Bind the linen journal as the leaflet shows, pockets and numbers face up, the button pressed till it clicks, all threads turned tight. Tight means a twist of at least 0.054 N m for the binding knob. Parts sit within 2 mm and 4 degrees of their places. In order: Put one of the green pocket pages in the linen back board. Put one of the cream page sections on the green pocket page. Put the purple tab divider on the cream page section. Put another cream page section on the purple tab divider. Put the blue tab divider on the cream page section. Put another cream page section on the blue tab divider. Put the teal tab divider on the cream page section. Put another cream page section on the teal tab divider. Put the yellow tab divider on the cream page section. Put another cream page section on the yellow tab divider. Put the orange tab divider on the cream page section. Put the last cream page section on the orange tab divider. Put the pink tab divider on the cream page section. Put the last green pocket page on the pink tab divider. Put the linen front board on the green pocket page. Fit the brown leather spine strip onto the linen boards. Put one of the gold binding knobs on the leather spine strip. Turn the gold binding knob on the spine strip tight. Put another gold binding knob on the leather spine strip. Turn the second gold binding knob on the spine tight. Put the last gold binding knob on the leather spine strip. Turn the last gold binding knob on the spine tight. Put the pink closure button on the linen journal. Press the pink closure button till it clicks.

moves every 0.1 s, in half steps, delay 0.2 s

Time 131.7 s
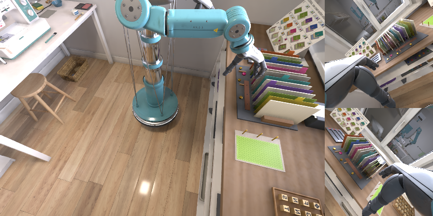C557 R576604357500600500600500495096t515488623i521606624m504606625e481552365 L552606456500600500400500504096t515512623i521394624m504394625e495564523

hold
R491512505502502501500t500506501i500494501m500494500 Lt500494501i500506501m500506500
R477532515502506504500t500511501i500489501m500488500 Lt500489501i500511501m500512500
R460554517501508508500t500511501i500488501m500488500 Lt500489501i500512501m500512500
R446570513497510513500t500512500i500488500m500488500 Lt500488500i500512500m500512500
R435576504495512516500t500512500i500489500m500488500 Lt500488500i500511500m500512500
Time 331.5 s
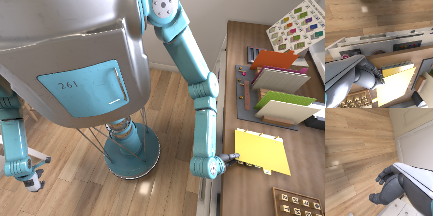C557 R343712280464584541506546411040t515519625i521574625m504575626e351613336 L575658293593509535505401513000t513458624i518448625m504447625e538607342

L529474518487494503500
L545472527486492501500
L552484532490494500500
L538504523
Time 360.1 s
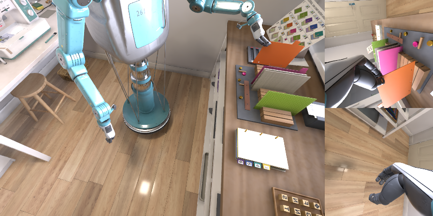C557 R415712340448584517549546426040t515519625i521574625m504575626e394613393 L648624443580556479524501597000t515458623i519447625m503448625e555601510

L500394500
L498396499
L490404497e523472503
L456444485
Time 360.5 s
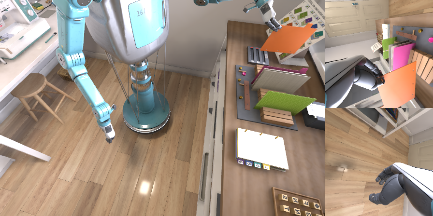C557 R415712340448584517549546426040t515519625i521574625m504575626e394613393 L648601443580556479524502597000t516458623i521447625m503448625e561593513

L421488474
L403514470506500499500
L400520467510498500500e464532507
L401524466513496500500
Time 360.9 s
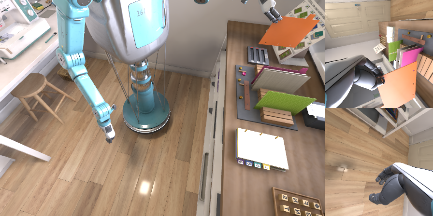C557 R415712340448584518549546426040t515519625i521574625m504575626e394613393 L636595439580556480524501597000t516458623i521447625m504448625e559594516

L404524466516496500500
L401526466518496500500t501478490i498516493
L401526466520496501500e484528469
L403526467520496501500e486530457
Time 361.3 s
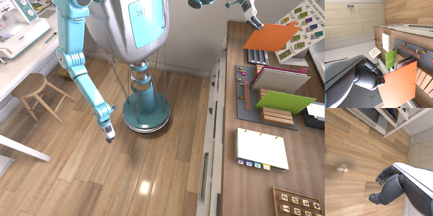C557 R415712340448584517549546426040t515519625i521574625m504575626e394613393 L615600432581558488521490597000t516458623i521447625m504448625e553600516

L404524466520494501500i503518491m501508496
L404524466518494500500
L403526467518496500500
L403526467520496501500t501478490i498515493
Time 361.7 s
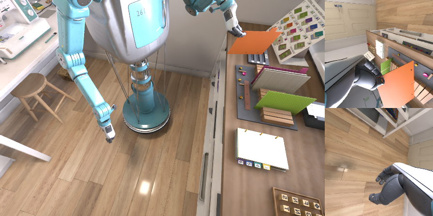C557 R415712340448584517549546426040t515519625i521574625m504575626e394613393 L593605425581558500517476596000t515458623i520447625m503449625e549606507

L407524468520494501500
L426520473516496500500
L446514481510498500500i503517492
L471508492
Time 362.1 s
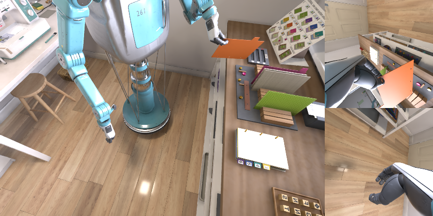C557 R415712340448584518549546426040t515519625i521574625m504575626e394613393 L572611418581557512513462592000t514458623i517447625m503449625e544613490

hold
L498502499502500501500
Lt500478490i499515493
hold
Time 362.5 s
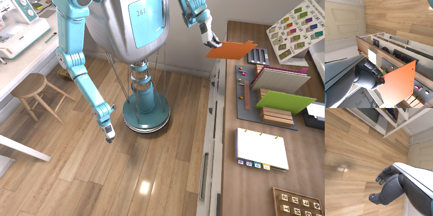C557 R415712340448584517549546426040t515519625i521574625m504575626e394613393 L568612417581557514513460591000t515458624i520448625m504449626e543614488

Li501516493 B501499499
Li503518492 B504496496
B509489490
Li497512494 B515481482
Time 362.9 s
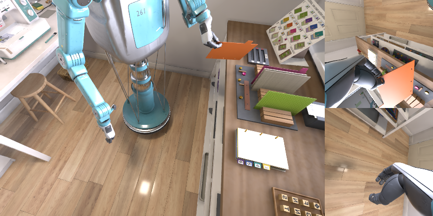C557 R414711339448584518549546426040t515519625i521574625m504575626e394613392 L568612416581557513514460591000t515459624i523449625m503448626e543614486

Li498513494 B520474475
B525467468
Li499515493 B530461463
B534456458
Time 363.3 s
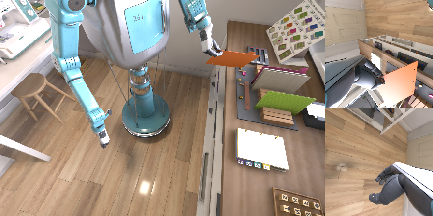C557 R407712331449584521544546423040t515519625i521574625m504575626e391613387 L565612398581557508519460590000t514458623i520448625m503448626e544614473

Li502517492 B537453455
B538450452
B539448450
B540447450
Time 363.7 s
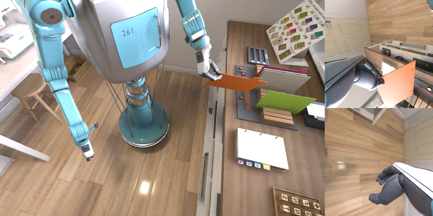C557 R387712311453584528532546417040t515519625i521574625m504575626e378613367 L553612353582557496533460585000t514458623i519448625m503448626e544614427

Li500516493 B539448451
B537450452
B535454455
Li499514493 B533458459
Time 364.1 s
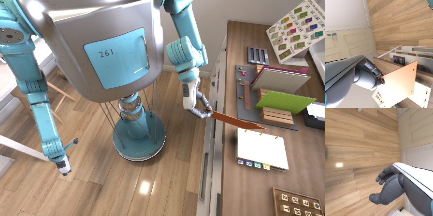C557 R367712296458584535520546414040t515519625i521574625m504575626e368613355 L537612315580557485544459580000t514459624i520448625m503448626e539614395

B529463464
B524469470
B519476476
B514483483
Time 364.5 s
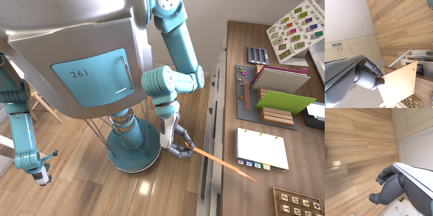C557 R347712286462584540510546412040t515519625i521574625m504575626e354613344 L518612283578557475554459574000t514458624i520448625m503448626e530614360

B508490491
hold
hold
hold
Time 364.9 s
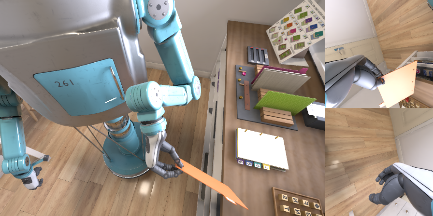C557 R340712283464584541506546411040t515519625i521574625m504575626e348613339 L510612273577557472557459572000t514458624i520448625m503448626e524614346

hold
hold
hold
hold
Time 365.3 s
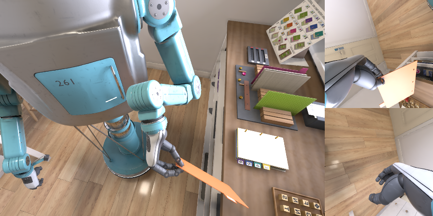C557 R340712283464584541506546411040t515519625i521574625m504575626e348613339 L511612273577557472557460572000t514458624i520448625m503448626e524614347

L522512505508498496500
L545526511516498490500
L566540518524496486500
L576548521530494483500
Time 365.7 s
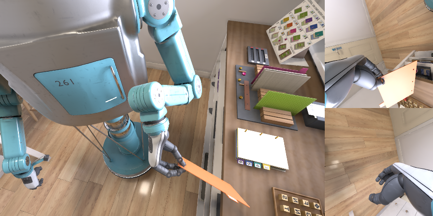C557 R340712283464584541506546411040t515519625i521574625m504575626e348613339 L514614274578557474555456570000t514458624i520448625m503448626e525614347

L580550522532494483500
L582552523532494483500
L580554522532496483500
L580556522532496483500
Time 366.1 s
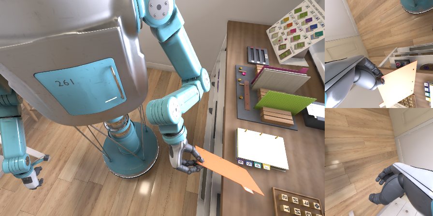C557 R340712283464584541506546411040t515519625i521574625m504575626e348613339 L531624279585551490546435560000t514458624i520448625m503448626e533611351

L580558522531494481500
L579560520531494481500
L576562521532494483500
L574564519532496483500
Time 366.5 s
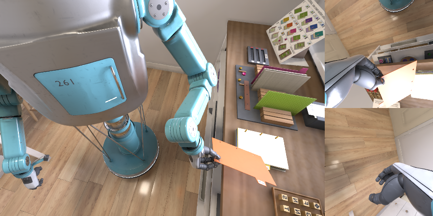C557 R340712283464584541506546411040t515519625i521574625m504575626e348613339 L551638285593537506532415541000t514458624i520448625m503448626e539606354

L570568518531496484500
L566568518530496483500
L550558515524496486500
L535544511518498491500
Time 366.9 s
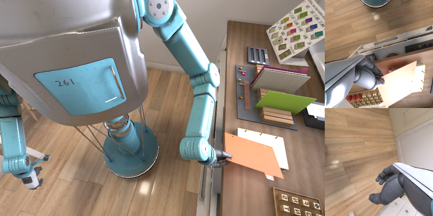C557 R340712283464584541506546411040t515519625i521574625m504575626e348613339 L567652290596522517519404520000t514458624i520448625m503448626e540606351

L516524505509500495500
L503508503
hold
hold
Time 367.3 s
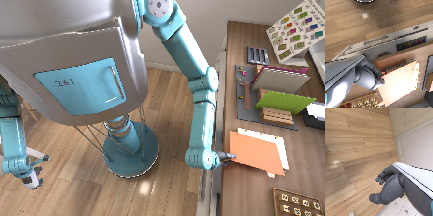C557 R340712283464584541506546411040t515519625i521574625m504575626e348613339 L571658292597516520514402512000t514458624i520448625m503448626e538606348

hold
hold
L502500501
hold
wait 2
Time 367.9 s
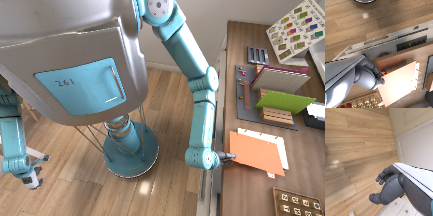C557 R340712283464584541506546411040t515519625i521574625m504575626e348613339 L572658292597516519514402512000t514458624i520448625m503448626e538606349

L518490507496498499500
L539482516494496498500
L549480522494494498500
L552482525494494498500
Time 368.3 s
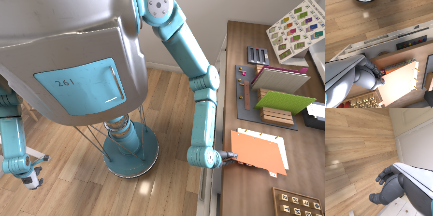C557 R340712283464584541506546411040t515519625i521574625m504575626e348613339 L574656293597516520513402514000t514459624i520448625m503448626e539606350

L551488523495496496500
L546500522
L530518514
L511526506
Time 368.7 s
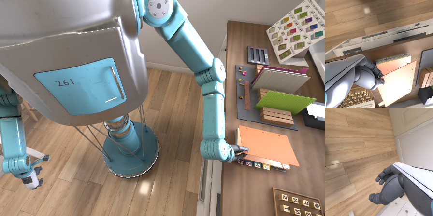C557 R340712283464584541506546411040t515519625i521574625m504575626e348613339 L585653298596515523511402518000t514459624i520448625m503448626e545602355

L500520500
hold
hold
hold
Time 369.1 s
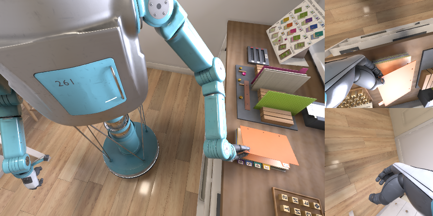C557 R340712283464584541506546411040t515519625i521574625m504575626e348613339 L588658299596515523511402518000t514459624i520448625m503448626e545602356

L502508501
L502516501501500498500
L500518500
L498514499
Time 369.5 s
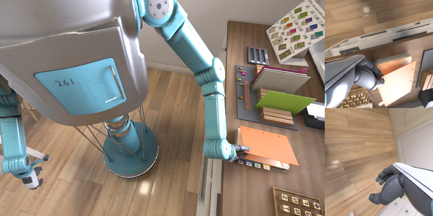C557 R340712283464584541506546411040t515519625i521574625m504575626e348613339 L588659299596514523511402517000t514459624i520448625m503448626e544603355

L497510500497500500500
L497506500494500501500
L500500503492500501500
L502496504490502502500
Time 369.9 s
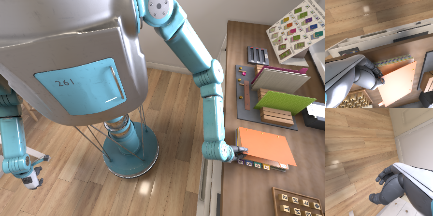C557 R340712283464584541506546411040t515519625i521574625m504575626e348613339 L588661299596515523510402519000t514459624i520448625m503448626e543603355

L502498504490500502500
L503500503493500502500
hold
hold
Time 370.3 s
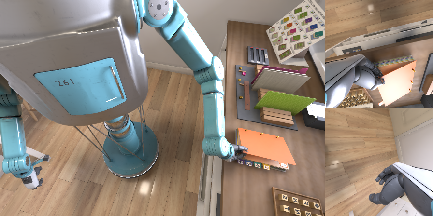C557 R340712283464584541506546411040t515519625i521574625m504575626e348613339 L588661300596518522512404525000t514459624i520448625m503448626e544603358

hold
Lt500489496i500507497m501505497
Lt501500500i500501500m500501500
Lt500501500i500499500m500499500
Lt500501500i500498500m500498500
Lt499501500i500498500m500498500
Lt500502500i500497500m500497500
Lt500506500i500495500m500493499
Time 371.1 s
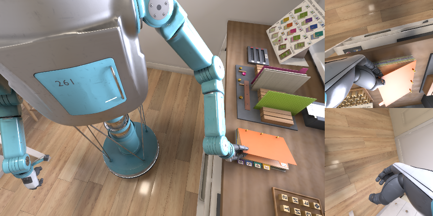C557 R340712283464584541506546411040t515519625i521574625m504575626e348613339 L588661300596518521512404526000t515461624i520446625m504446626e545602358

Lt500505500i500495500m500494499
Li500497500
hold
Li501500500
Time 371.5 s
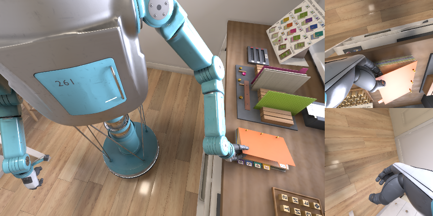C557 R340712283464584541506546411040t515519625i521574625m504575626e348613339 L588661300596518521512404526010t515465624i520441625m504440625e545602358

Lt501500500m501501500
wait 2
L479500491
L458500481t500503500i500497500m500497500
L445494476
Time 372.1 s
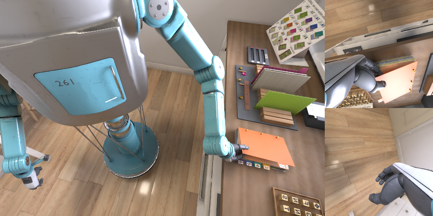C557 R340712283464584541506546411040t515519625i521574625m504575626e348613339 L588661300596518521512404526012t515466624i521440625m504440625e545602358

L442484476496500502500
L445474476486504507500
L452470476476508514500
L457470473469510516500
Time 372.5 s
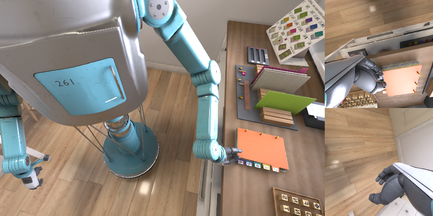C557 R340712283464584541506546411040t515519625i521574625m504575626e348613339 L576659295596520520514405528017t515469624i521437625m504437625e541605356

L459474471469512516500
L460476470469512516500
L461478468468512517500
L461480468466510516500
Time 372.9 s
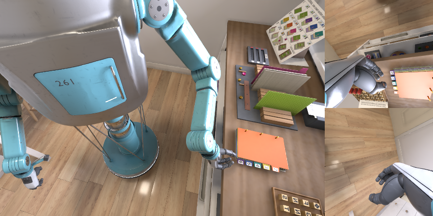C557 R340712283464584541506546411040t515519625i521574625m504575626e348613339 L567654289594532508526414544018t515469624i521437625m504437625e542604361

L461480468466510516500
L461482468468512517500
L461482468469512516500
L461484468469512516500
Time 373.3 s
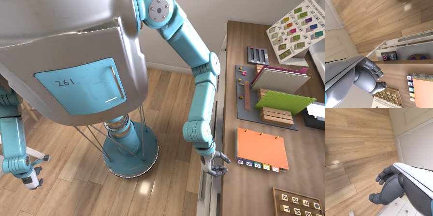C557 R340712283464584541506546411040t515519625i521574625m504575626e348613339 L558650281589544491540432561018t515469624i521437625m504437625e543604366

L461484468468512517500
L461484468466512516500
L463486470467512515500
L469488475474510513500
